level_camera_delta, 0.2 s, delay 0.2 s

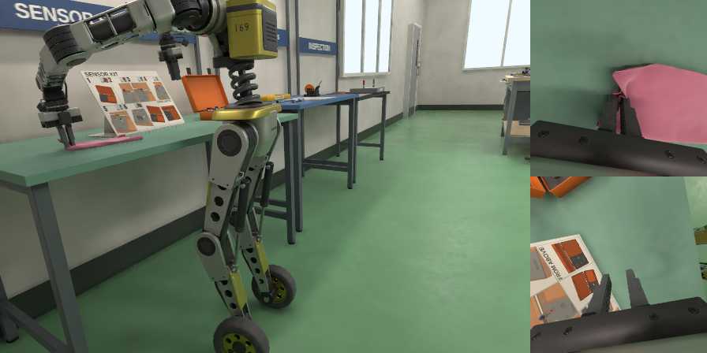R -394 -34 1533, 10 99 13, 77 0 -64, 25. L -669 178 1106, 6 100 7, 65 -9 75, 7. Base. Camera 1011, -1 28 96, 100 5 0

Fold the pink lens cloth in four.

R500500500500500500500 L506487504498500501497 B500500500
